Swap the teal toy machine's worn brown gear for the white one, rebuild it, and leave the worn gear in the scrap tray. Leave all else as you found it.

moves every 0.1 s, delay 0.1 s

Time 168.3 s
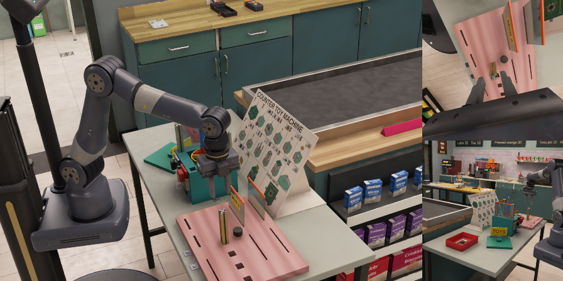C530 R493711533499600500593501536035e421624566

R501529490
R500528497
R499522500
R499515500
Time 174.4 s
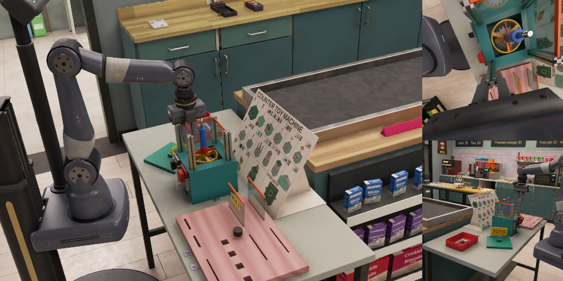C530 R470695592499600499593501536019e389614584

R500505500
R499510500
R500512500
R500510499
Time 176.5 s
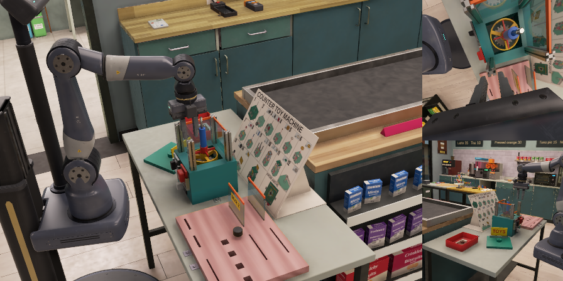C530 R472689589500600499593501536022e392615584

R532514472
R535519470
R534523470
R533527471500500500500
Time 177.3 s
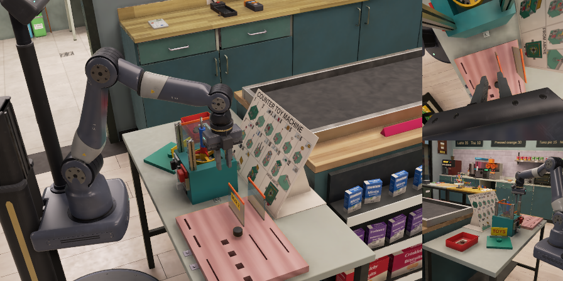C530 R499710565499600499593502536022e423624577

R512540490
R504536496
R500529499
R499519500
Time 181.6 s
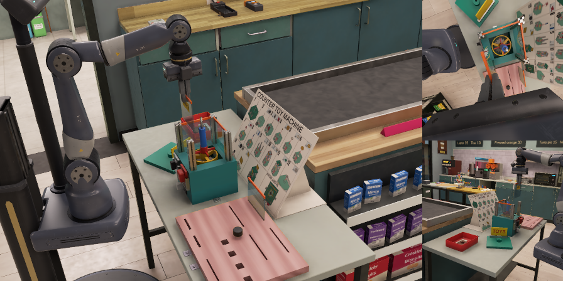C530 R466664604500600499593501536003e385614584

R495509506
hold
hold
hold
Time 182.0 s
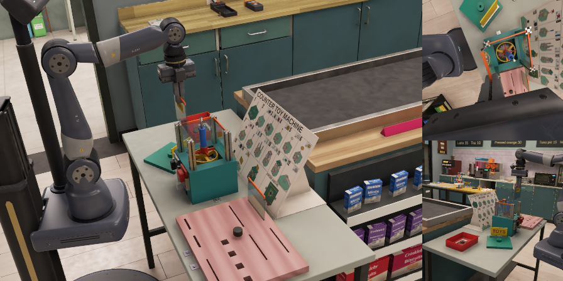C530 R464667607499600499593501536003e384614584

hold
hold
R500500499
hold
R500500499
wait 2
R500510499
R500519499
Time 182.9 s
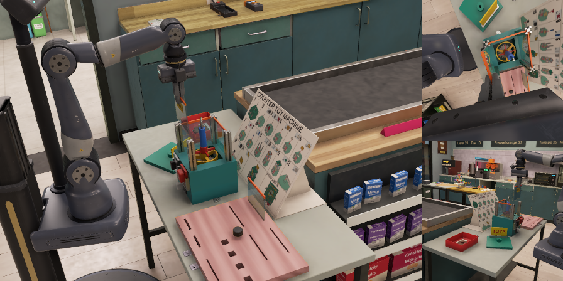C530 R464669607499600499593501536003e384614584

R500517500
R500509500500500499500
R500504500
hold
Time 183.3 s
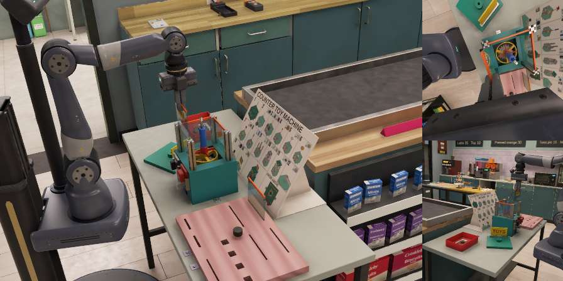C530 R464674607500600499593500536003e383614584

hold
R500504499
R500511499
R500521499
R499529499
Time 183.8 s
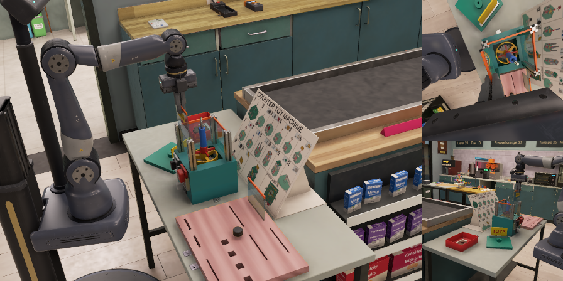C530 R464677607500600499593500536003e384614584

R499535499
R500537500
R500532500
R499527499
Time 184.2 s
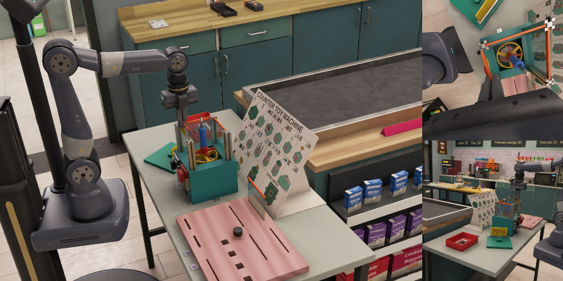C530 R464693607500600499593500536003e386614584

R499519499
R500510500
R500504500
hold
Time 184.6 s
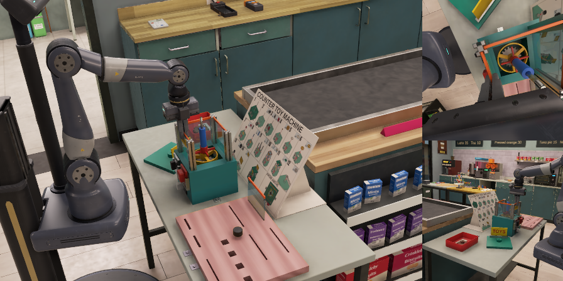C530 R464700607500600499593500536003e387614585

hold
R500501499500500500519
hold
hold
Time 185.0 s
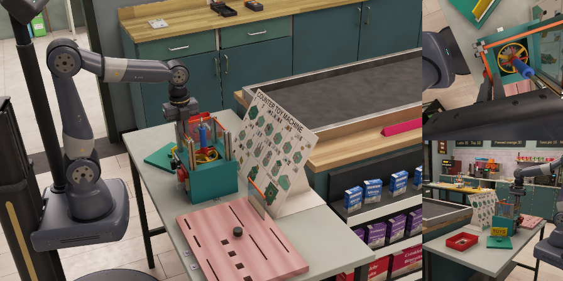C530 R464700607500600499593500536016e387614585

hold
hold
hold
R500497500
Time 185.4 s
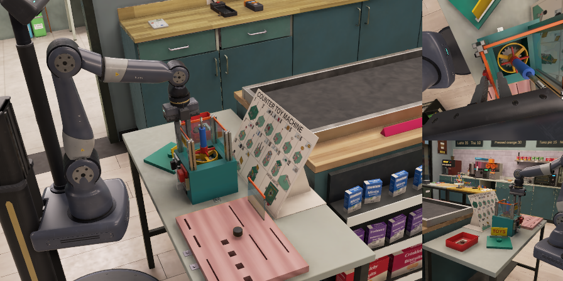C530 R464700607500600499593500536022e387614585

R500491500
R500483499
R499476499
R504476497
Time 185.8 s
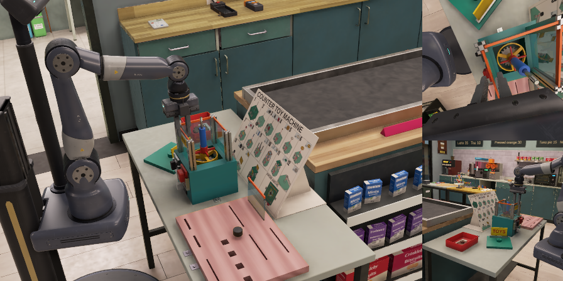C530 R464693607500600499593500536022e385614584

R512481492
R522488484
R532496478
R539502474
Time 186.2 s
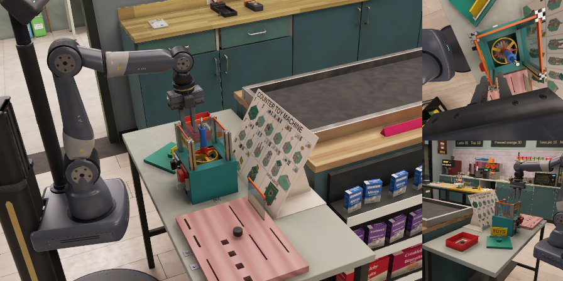C530 R473688601500600499593500536022e391615585

R542507473
R542511472
R540513473
R540515473
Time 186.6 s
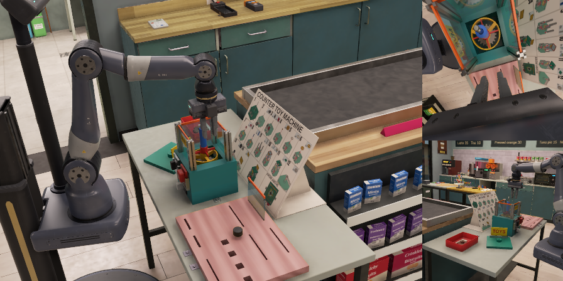C530 R490692589499600500593501536022e408618584

R540519473
R538522474
R536524475
R535527476
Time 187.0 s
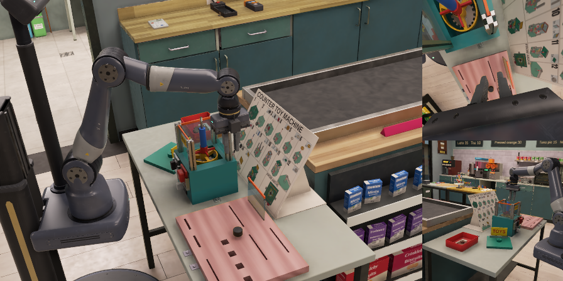C530 R507701577499600500593501536022e425625581

R532531479
R527537482500500500500
R520542486
R511540492
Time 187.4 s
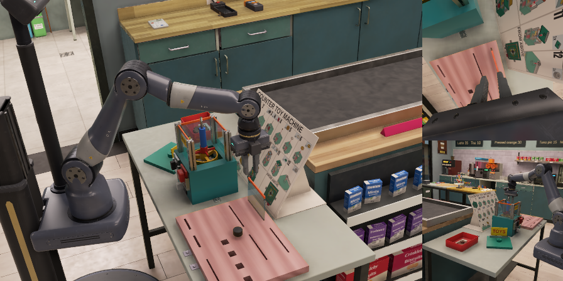C530 R518717568499600500593501536022e439634577

R503535497
R499526500
R499517500
R499510500
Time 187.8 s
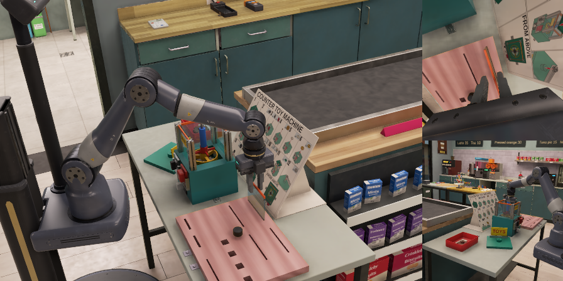C530 R519730567499600500593501536022e443638576

hold
R499500500
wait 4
R498498500
hold
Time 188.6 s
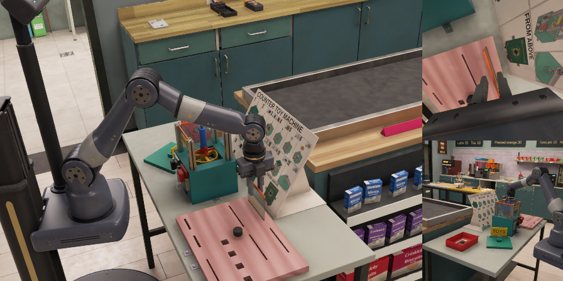C530 R519731568499600500593501536022e443638576

hold
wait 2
R499499500500500500478
hold
hold
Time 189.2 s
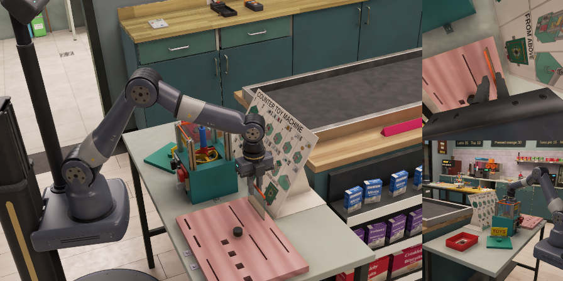C530 R519731568499600500593501536007e443638576

hold
R499498500
R499493500
R499485500
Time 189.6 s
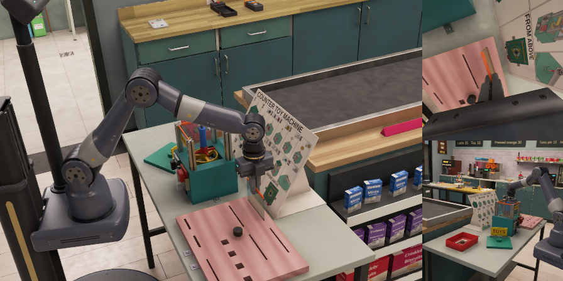C530 R519729568499600500593501536003e443637576

R499472500
R499460500
R499453500500502500500
R498451500500505500500
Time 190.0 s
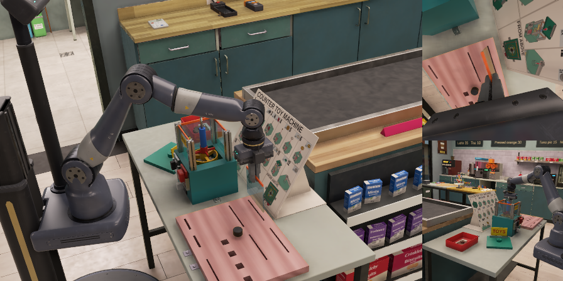C530 R519714568499600500594501535003e439634577

R497454501500511500500
R496462502500516500500
R496468503500518500500
R495470503500519500500
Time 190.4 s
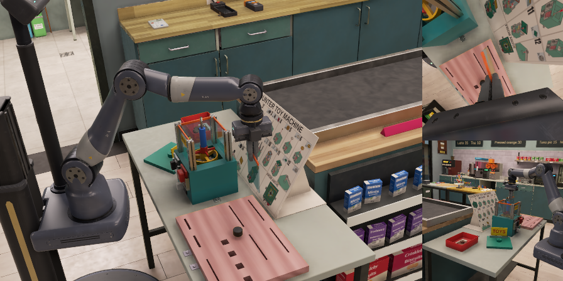C530 R518697569499600499599501514003e435631577

R494472504500519500500
R493472505500518500500
R491472506500518500500
R490473507500519500500
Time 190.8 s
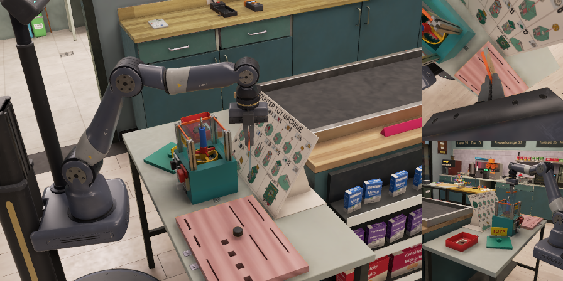C530 R515685571499600499599501485003e432629579

R489474508500519500500
R487474509500519500500
R485476511500519500500
R485478512500518500500
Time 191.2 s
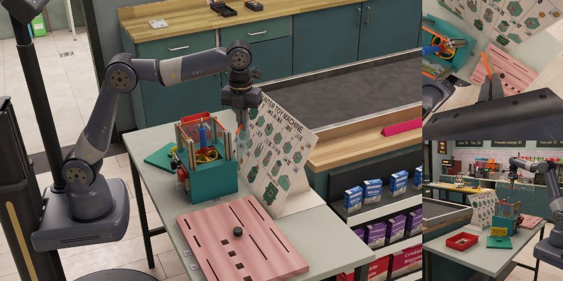C530 R511674575500600499591500458003e427626581

R483480512500518500500
R482480513501519500500
R481483515501519500500
R480486516500518500500
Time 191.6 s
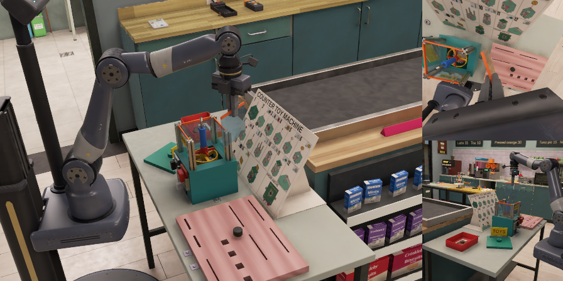C530 R504666582500600499575500434003e421623583

R478488516500518500500
R477490517500519500500
R477493517500519500500
R477497518500518500500
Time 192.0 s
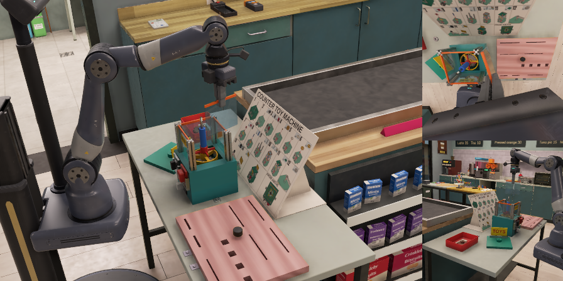C530 R494662590500600499554499416003e412619585

R476502519501516500500
R476507518501513501500
R482510512500508501500
R490511507500503500500
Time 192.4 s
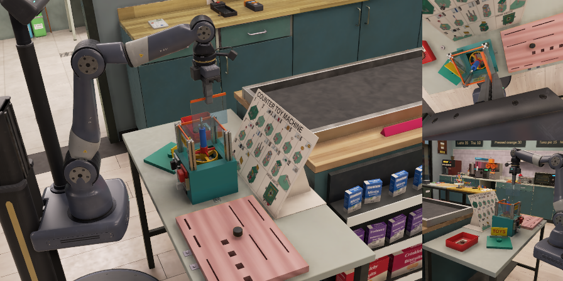C530 R485664597499600499536499407003e403617586

R497507502
R499502500
hold
hold
hold
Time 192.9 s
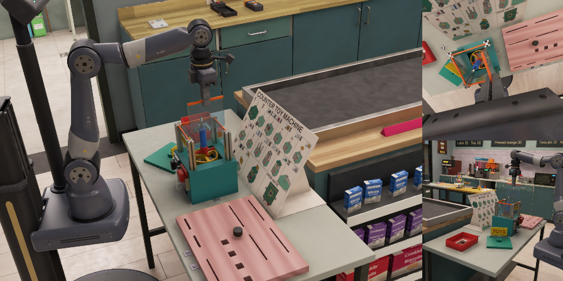C530 R485667598500600499536499407003e402616586

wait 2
R500500499
hold
R500500499500501500500
R499499499
hold
R499504500
R500515500
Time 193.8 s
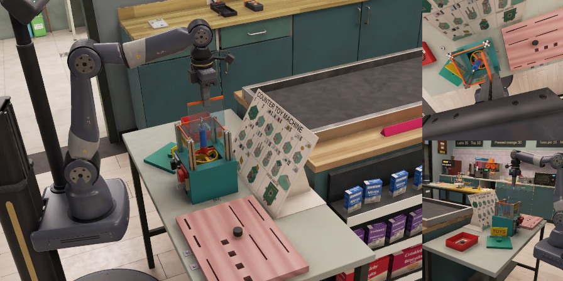C530 R485667598500600499535499406003e402616586

R500518499
R500513499
R499506499
hold
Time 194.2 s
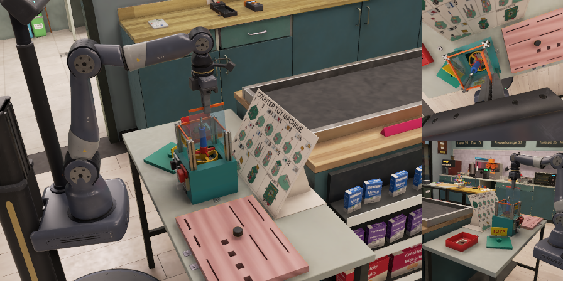C530 R485673598500600499535499406003e402616586

hold
hold
R500505500
R500511500
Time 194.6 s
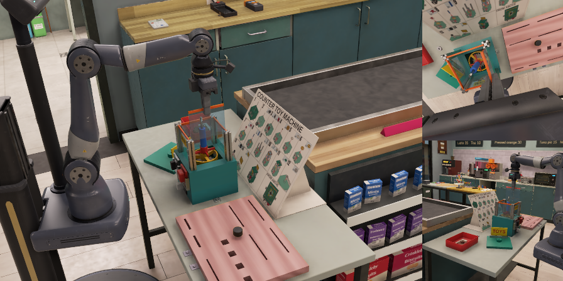C530 R485674598500600499535499406003e402616586

R500521500
R499530499
R499535499
R499536499
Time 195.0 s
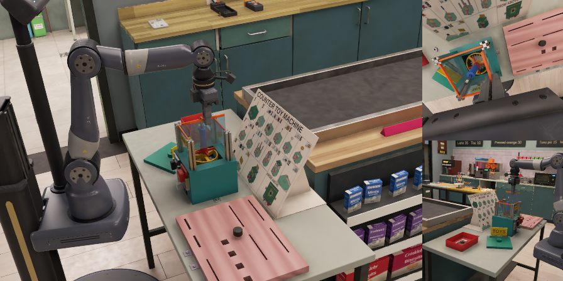C530 R485687598499600499535499406003e402616586

R499533500
R499526500
R500519499
R500511499
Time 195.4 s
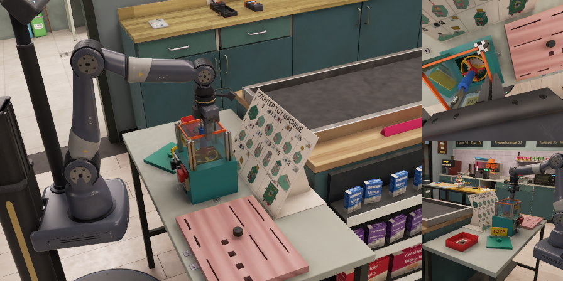C530 R485699598500600499536499407003e405617587

hold
R499501500
hold
hold
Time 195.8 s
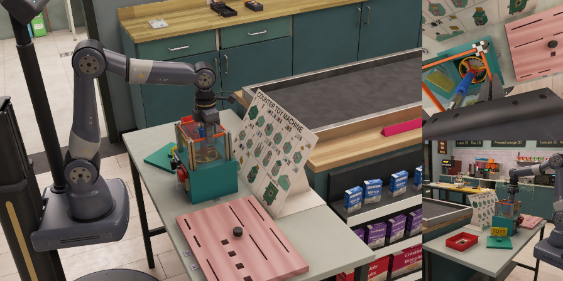C530 R485700598500600499536499407003e405617587

R499501499501500501519
hold
R500500500500500500500
hold
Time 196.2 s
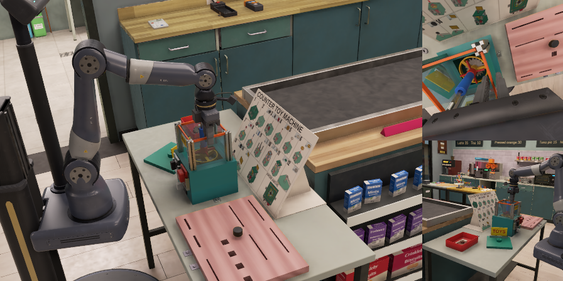C530 R485700598499600499536500407022e405617587

hold
R499499499
R499496499
R499490499
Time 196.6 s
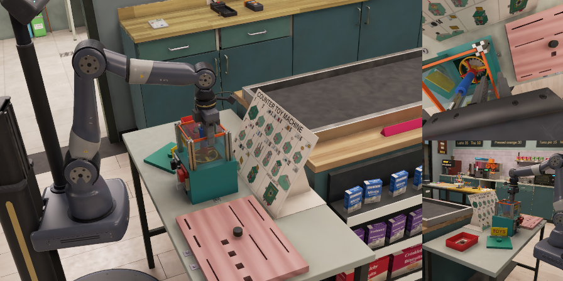C530 R485699598499600499536499407022e405617587

R500480500
R499468500
R496461505500502500530
R490463513500505500500
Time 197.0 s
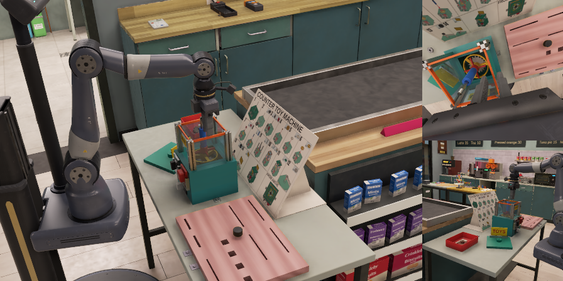C530 R484687599499600499534499406024e402616586

R484471523500509500500
R476484533500513500500
R472496539500516500500
R470506542500517500500
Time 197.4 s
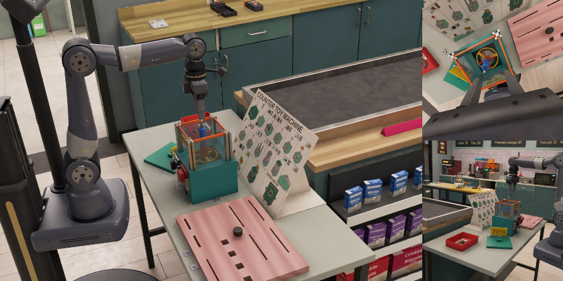C530 R475679613500600499517499401052e396615588

R472513540501517500500
R472518540501518500500
R472522539501518500500
R474525537501518500500
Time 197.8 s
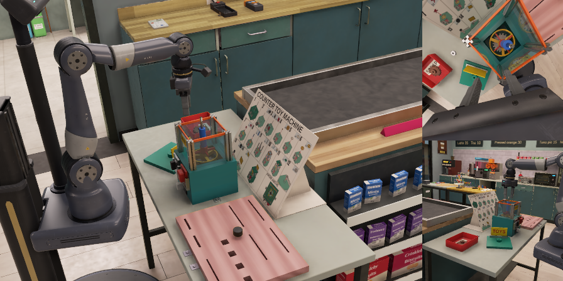C530 R464687631500600499491499400052e392615589

R475528536501518501500
R475530536501518501500
R476532533501517500500
R477535532500518500500
